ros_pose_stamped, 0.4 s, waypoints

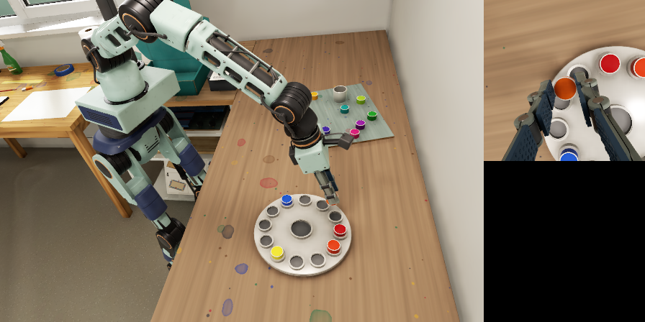R 732 -19 97, 27 12 -96, 41 -91 0, 28. Base. Camera 928 -554 745, -49 56 -67, 83 52 -17
pose: {position: {x: 0.7321, y: -0.0186, z: 0.0967}, orientation: {x: -0.967, y: -0.208, z: -0.146, w: 0.032}}
gripper: {position: 0.0284}
base: {forward: 0.0000, left: 0.0000, turn_left: 0.000}

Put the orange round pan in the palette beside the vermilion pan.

pose: {position: {x: 0.7464, y: -0.1223, z: 0.0945}, orientation: {x: -0.967, y: -0.208, z: -0.147, w: 0.031}}
gripper: {position: 0.0188}
